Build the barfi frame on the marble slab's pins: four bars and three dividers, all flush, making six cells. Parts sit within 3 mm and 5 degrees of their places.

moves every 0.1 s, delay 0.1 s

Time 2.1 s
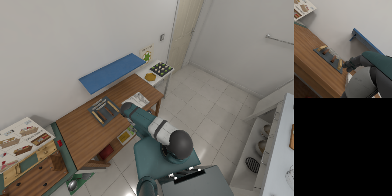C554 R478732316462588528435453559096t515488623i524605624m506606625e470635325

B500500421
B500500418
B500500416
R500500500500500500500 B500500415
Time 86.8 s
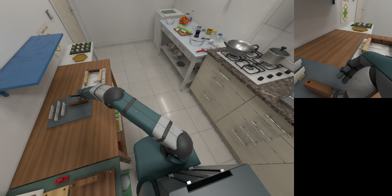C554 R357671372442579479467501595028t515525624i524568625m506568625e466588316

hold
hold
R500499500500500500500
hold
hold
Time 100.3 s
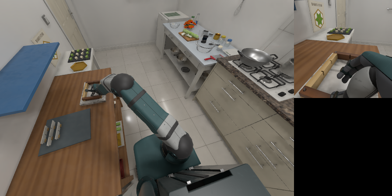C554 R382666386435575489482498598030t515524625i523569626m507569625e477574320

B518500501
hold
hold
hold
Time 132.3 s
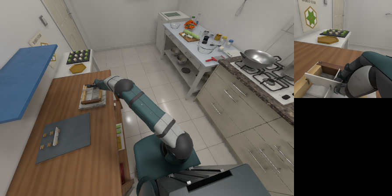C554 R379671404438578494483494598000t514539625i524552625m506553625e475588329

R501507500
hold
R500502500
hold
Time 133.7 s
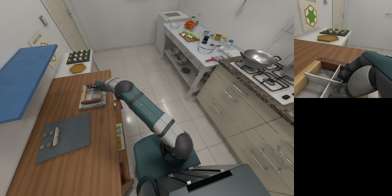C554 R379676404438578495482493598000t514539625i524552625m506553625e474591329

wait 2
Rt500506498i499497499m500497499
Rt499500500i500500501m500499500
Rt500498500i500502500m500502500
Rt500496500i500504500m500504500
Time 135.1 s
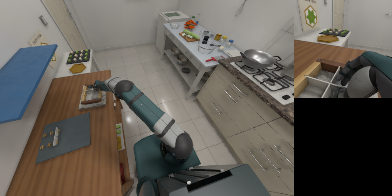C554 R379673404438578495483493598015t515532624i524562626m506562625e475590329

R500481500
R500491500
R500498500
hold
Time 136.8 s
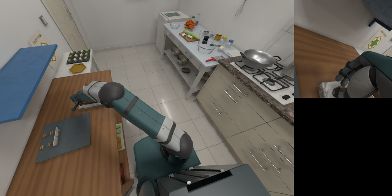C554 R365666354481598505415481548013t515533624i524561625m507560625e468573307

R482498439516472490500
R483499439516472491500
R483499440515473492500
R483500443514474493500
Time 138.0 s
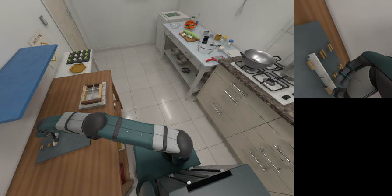C554 R339672304488592537406501466013t515533624i524561625m507560625e454592286

hold
R500500500
hold
R500500500
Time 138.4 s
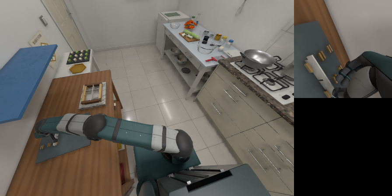C554 R337672303487592537406500466013t515533624i524561625m507560625e453594286

R501500500
R500507500
R500515500
R500518500
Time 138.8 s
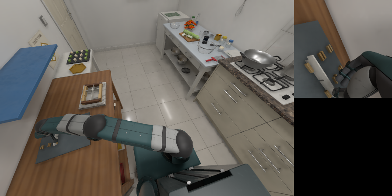C554 R337674303487592537406500466013t515533624i524561625m507560625e453595286

R500516500
R500509500500500501500
R500504500
hold
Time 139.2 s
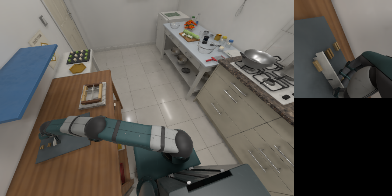C554 R337680303487592537406500466013t515533624i524561625m507561625e452599286

Rt500504500i500495500m500495500
hold
Ri500494500m500495500
Rt500504500i500494500m500495500
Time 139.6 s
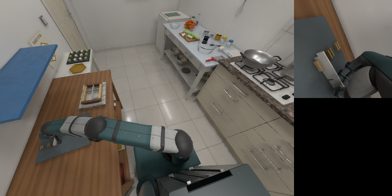C554 R337680303486592537406500466007t515535624i524558626m507557625e452599286

Ri500494500m500495500
Rt500503501m500495500
Rt500501499i499498499m500499499
Rt501506498i499497498m499498498
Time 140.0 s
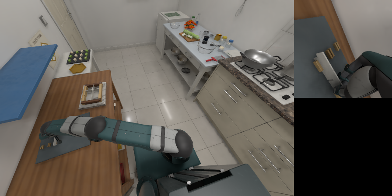C554 R337680303486592537406499466001t515537625i524553626m507553626e452599286

Ri499497498
Rt501508498i499495499m500497499
Ri499495499
Rt500506498m500496499
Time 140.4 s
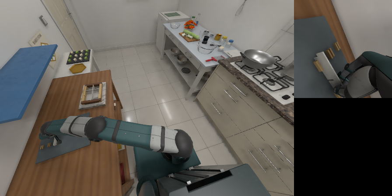C554 R337680303486592537406500466000t515538624i524553626m506553625e452599286

hold
R500498500
R501491500
R501482500
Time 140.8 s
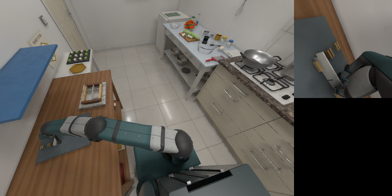C554 R337680303486592537406500466000t515538624i524552626m506552626e452599286

R504475501
R510475503
R527483508500501500500
R545493512500503499500
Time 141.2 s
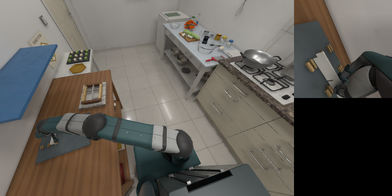C554 R339671304486592537406499467000t515538624i524552626m506552626e454590286

R555498514500503499500
R553502513500503499500
R538514510500503499500
R521525507
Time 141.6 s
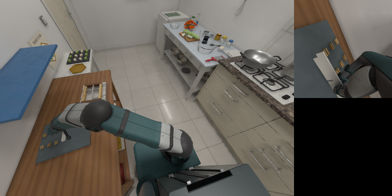C554 R359670309488592538405500470000t515538624i524552626m506552626e463570287

R508527503
R502520501499501499500
R500509501495506499500
R500503502491510498500
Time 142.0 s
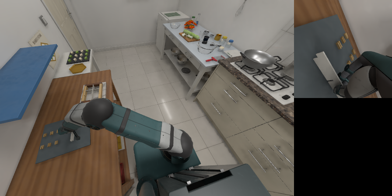C554 R365679310489592538404500472000t515538624i524552626m506552626e463572289

R499500503489513498500
R499500503488515499500
R499500502487516499500
R500500502487516500500
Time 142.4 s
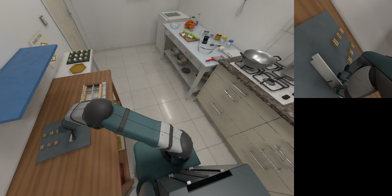C554 R365680311497597524401499490000t515538624i524552626m506552625e462573290

R500500502488516500500
R500500502488516501500
R500500502488516502500
R501500502489516503500
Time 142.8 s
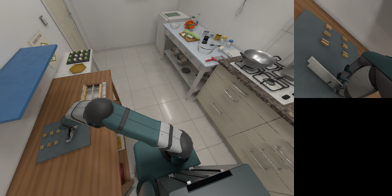C554 R365680311501600507401500514000t515538624i524551626m506552625e462574291

R501500502489516503500t502507498
R501500502489516504500
R501500502489516505500
R502500502489516505500
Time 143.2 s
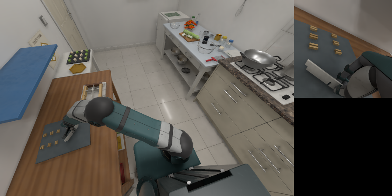C554 R365680311496599490407499537000t515538624i524551626m506552625e463574292

R502501502489516506500
R502501501489516507500
R502501501489515508500
R503501501489514508500
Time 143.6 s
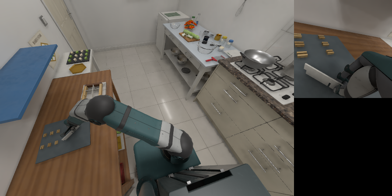C554 R365680311483596477419500558000t515538624i524551626m506552625e463573293

R503501501490514509500
R503501501490514511500
R503502501490513512500
R503502501490512512500
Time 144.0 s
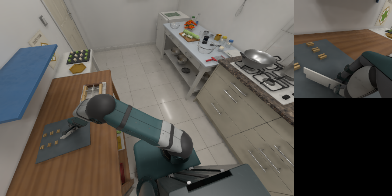C554 R366680311464588468432500574000t516538624i524551626m506552625e464572293

R503502500490511513500
R503502500490510514500
R502503500491509514500
R502503500492507512500
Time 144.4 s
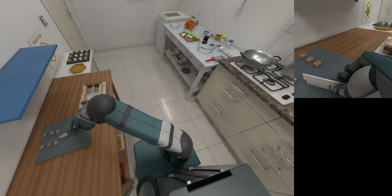C554 R366680311443574464446500584000t516538624i524551626m506552625e463573294

R501502500495504507500
hold
hold
R501491500t500509497
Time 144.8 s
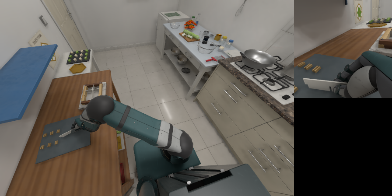C554 R366681311433564463452500587000t516538624i524551626m506552625e462575294

R501482500t501511496i498495498m500496498
R500472500t501512496
R500467500m499495497
R500468500
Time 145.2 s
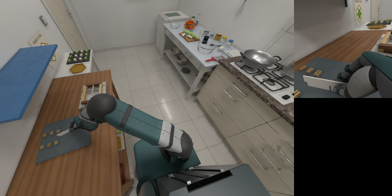C554 R366674311433564463452500587000t516538624i524551626m507552626e465570294

R500473500
R500484500i499494498
hold
hold
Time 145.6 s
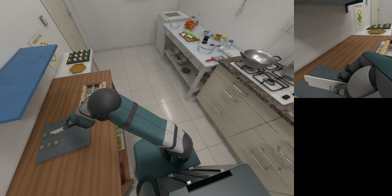C554 R366663311433564463452500588000t516538624i524552626m506552625e470563292

hold
R503500514500502500500
R506500530501504500500t500511497
R510500546501507499500
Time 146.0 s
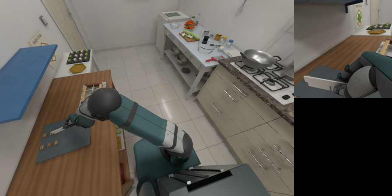C554 R366663314433564464453500588000t516538624i524552626m506552625e470563293

R513500557501508498500
R514500563502509498500
R514500566502509498500
R515500567502509498500
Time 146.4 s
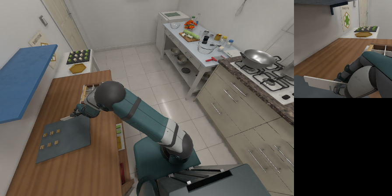C554 R371663336431567473463499593000t515539624i524552626m506552625e472564302

R516500567502509498500
R516500567502509498500
R515500567501509498500
R514501564501508498500
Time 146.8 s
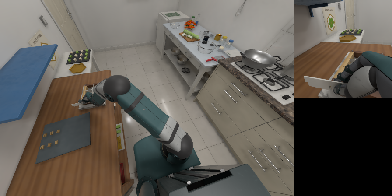C554 R377663364430569483475498597000t515539624i524552626m506552625e475567312

R513501557501507498500
R511507542501505499500
R508513525501503500500
R504510512
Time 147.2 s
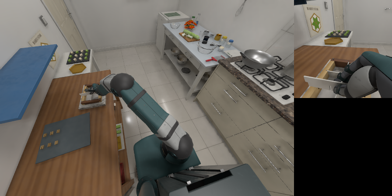C554 R381665386430571491485498599000t515539624i524552626m506552625e477574321

hold
hold
R501500500500500500500
R501501500
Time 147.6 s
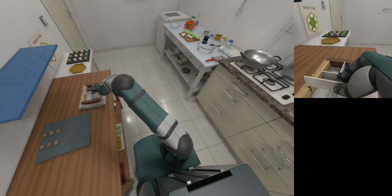C554 R382667390430571492486497599000t515539624i524552626m506552625e477576323

R501507501
R501512501
R501509500
R501503500
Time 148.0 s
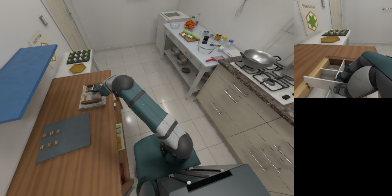C554 R383671390430571492486497599000t515539624i524552626m506552625e476578323

hold
hold
R500503500
R500506499499501500500
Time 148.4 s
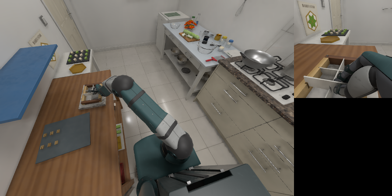C554 R383671390430571492486497599000t515539624i524552626m506552625e476578324

R500508499t500511496m500496498
R500507500
R500503500500500500500
hold
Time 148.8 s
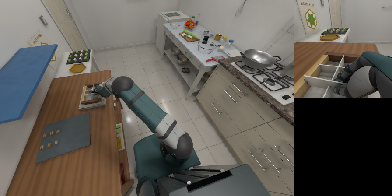C554 R383674390430571492487498599000t515539624i524552626m506553625e475580324

R500500500
hold
hold
R500503500
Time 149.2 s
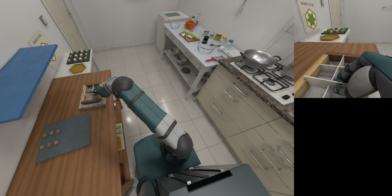C554 R383674390430571492487498599000t515539624i524552626m506553625e475580324

R500507500
R500506500
hold
hold
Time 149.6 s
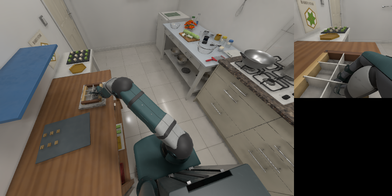C554 R383676390430571492487498599000t515539624i524552626m506553625e475581324

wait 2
Rt500505498i499497499m500498499
Rt500499500i500501500m500501500
Rt500498500i500503500m500503500
Rt500496500i501508501m500505500
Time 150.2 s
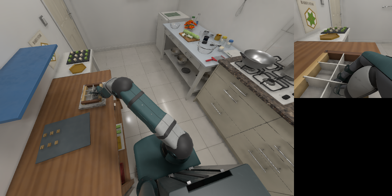C554 R383676390430571492487498599000t515538624i524552626m506553625e475581325

Rt500493500i500511501m500508500
Ri500509500
Rt500498500i499504499
Ri500500499
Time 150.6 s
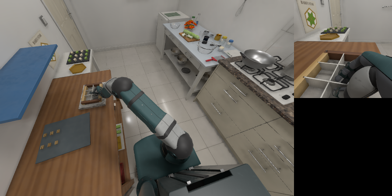C554 R383676390430571492487498599014t515532624i524562627m506560625e475581325

hold
hold
R500494500
R500485500
R500479500
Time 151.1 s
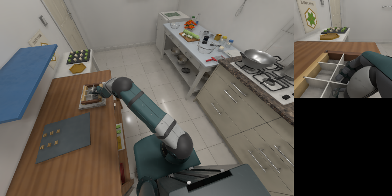C554 R383675390430571492487498599015t515532624i524562626m506562626e475581324

R501478500
R501484500
hold
hold
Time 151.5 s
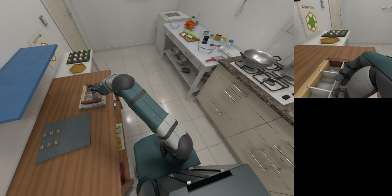C554 R383667390430571492487498599015t515532624i524562626m506562626e477575323

R500499499t500499500i500501500
R507493494t500487500i500513500m500513500
R515487489t500475500i500524500m500520500
R521482485t500466500i499530501m500534500
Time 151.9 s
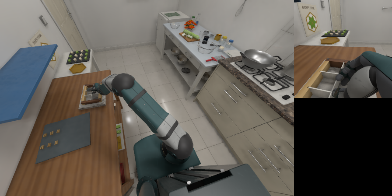C554 R384666389430571492487498599019t515530624i524564626m506564626e478574322

R524480482t500466498i500533498m500530501
R525479480m500525499
R525479480
R521482484500500500500
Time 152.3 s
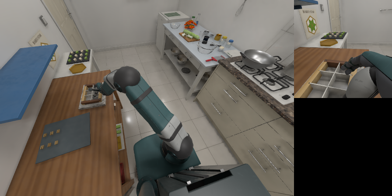C554 R394658382430571493487498599094t515492624i524602625m506600627e484561317

R516486488
R508493493
hold
R500500499
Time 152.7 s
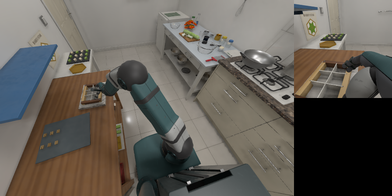C554 R401652377430571493487497599096t515488623i524605624m506606625e490554313

hold
hold
hold
hold
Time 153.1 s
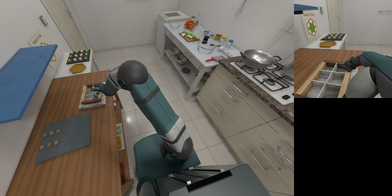C554 R401652376430571493487497599096t515488623i524605624m506606625e490554313

hold
R500500500
hold
hold
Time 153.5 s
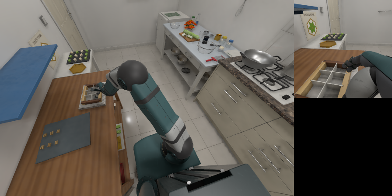C554 R401652376430571493487497599096t515488623i524605624m506606625e490554313

hold
hold
hold
hold
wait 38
done
